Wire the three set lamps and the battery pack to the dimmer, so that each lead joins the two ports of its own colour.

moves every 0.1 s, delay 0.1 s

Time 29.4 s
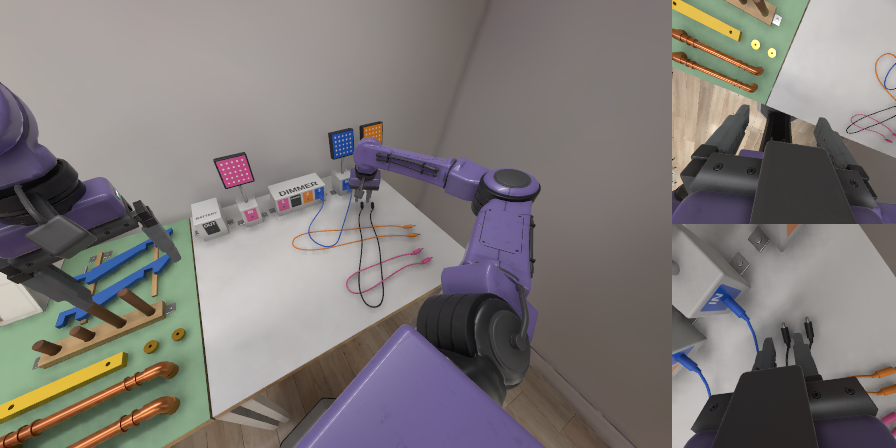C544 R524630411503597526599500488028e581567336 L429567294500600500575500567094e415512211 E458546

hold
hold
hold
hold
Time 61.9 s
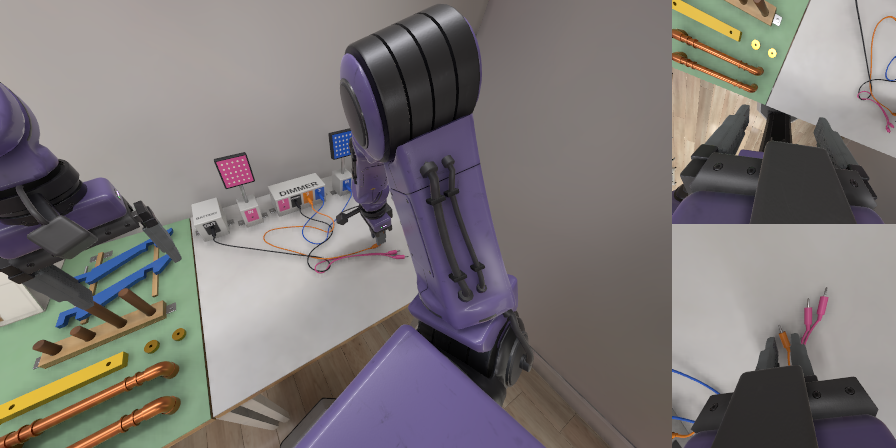C544 R533631363523597510541500409021e514513305 L429567294500600500575500567094e415512211 E458546

R500515500
R499512499
R497507498
R496504497
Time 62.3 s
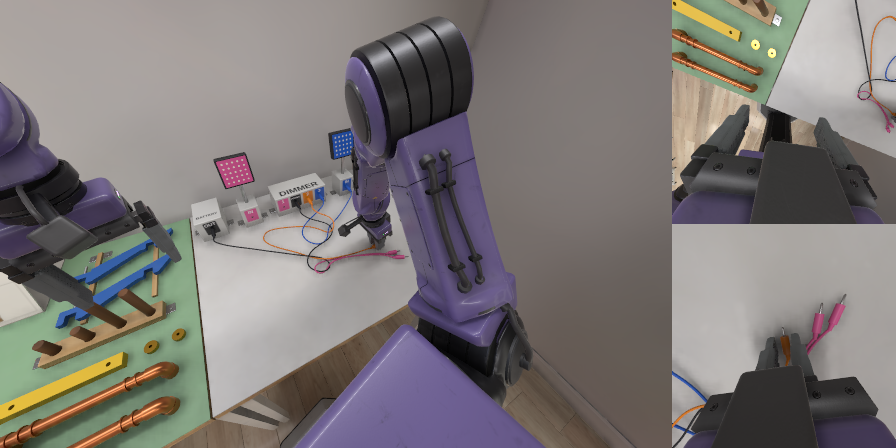C544 R532637364522597514553500415021e514515309 L429567294500600500575500567094e415512211 E458546

R496501498
hold
hold
hold
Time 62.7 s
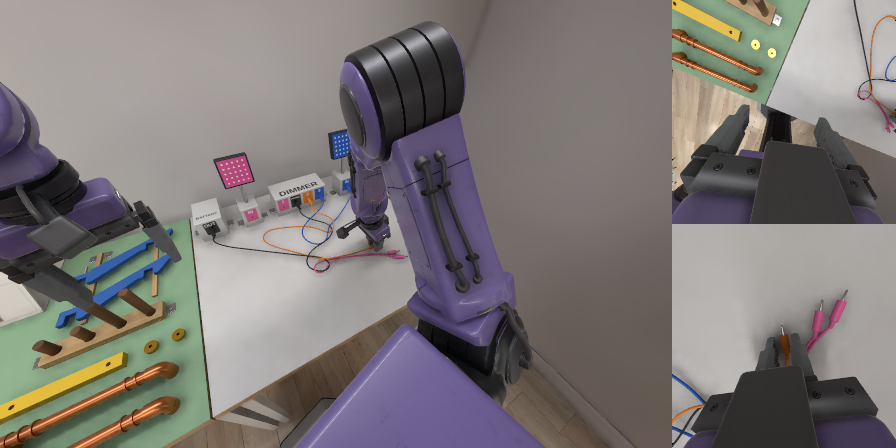C544 R531638363522597514552501415021e513515308 L429567294500600500575500567094e415512211 E458546

hold
R500500500500500500479
hold
hold
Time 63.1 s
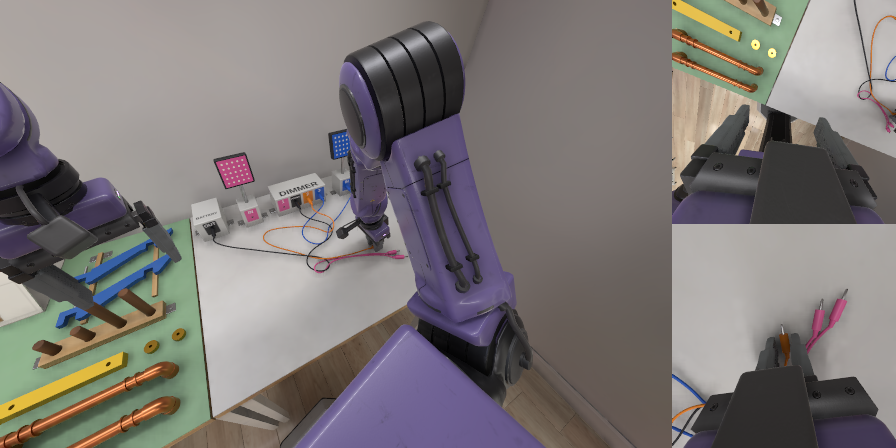C544 R531638363522597514552500415011e513515308 L429567294500600500575500567094e415512211 E458546

hold
R500497501499498500500
R502485509497490498500
R505472521495480496500
R509465540494469494500
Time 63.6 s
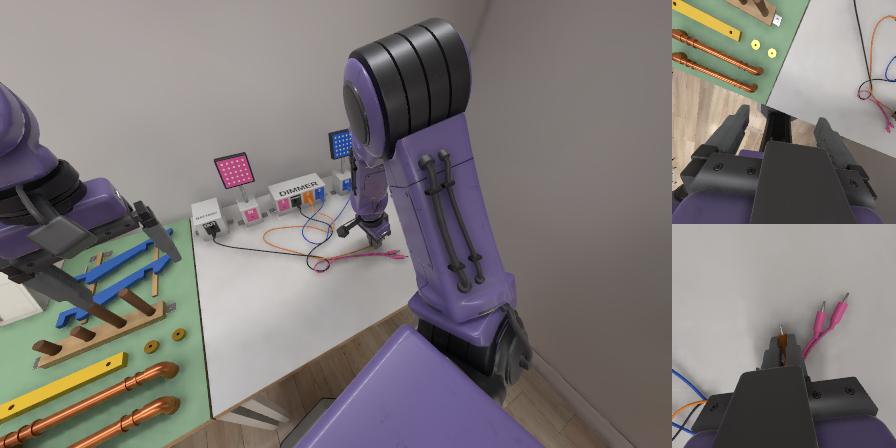C544 R532634366522597513561497421011e516514308 L429567294500600500575500567094e415512211 E458546

R512467556493463492500
R514475569493459490500
R515483575494458489500e529516537
R515490578496458488500e528523540
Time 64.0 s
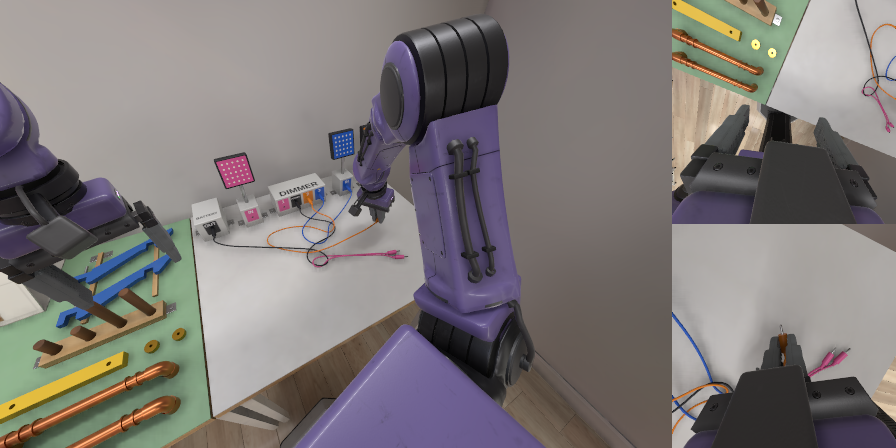C544 R535625384525596515586486451011e523514313 L429567294500600500575500567094e415512211 E458546

R514494579498458488500e526528540
R513499580500457487500
R511503580501457488500
R508511575503460489500
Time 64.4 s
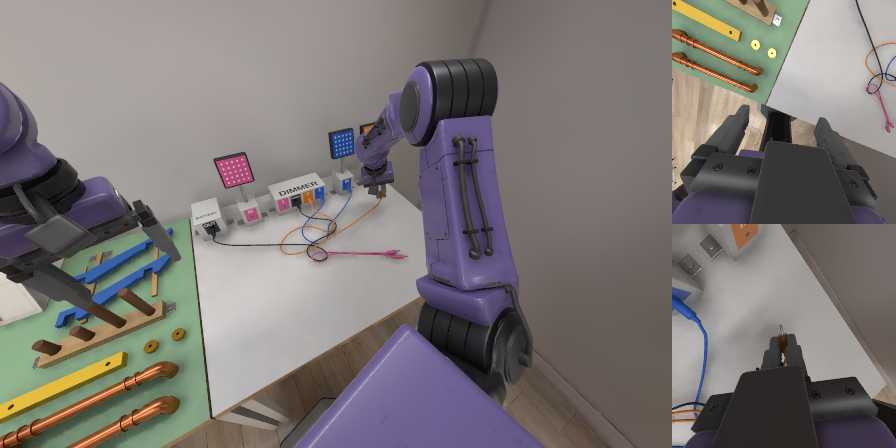C544 R541623414528592527595469506011e535526330 L429567294500600500575500567094e415512211 E458546

R504516567504464490500
R500519551504471492500
R496517535503479494500
R495512518502488497500
